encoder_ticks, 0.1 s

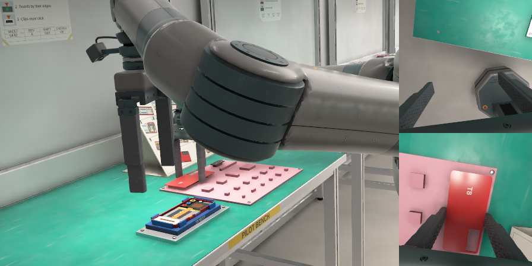R joints 85 46 -84 82 86 -91 -36, 686 -360 19, 0 0 -100, 94 -33 0, 75. L joints 111 55 -85 109 -71 107 -123, 529 320 246, 0 0 -100, 0 -100 0, 128. Torso joints 591. Camera 233 1052 476, 27 -94 -22, -96 -27 -7
3012,2575,1090,2976,3029,1009,1640,75,3307,2673,1084,3283,1239,3264,649,128,591

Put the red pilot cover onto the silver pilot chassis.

3032,2571,1098,2987,3039,983,1656,71,3307,2673,1084,3283,1239,3264,649,128,591
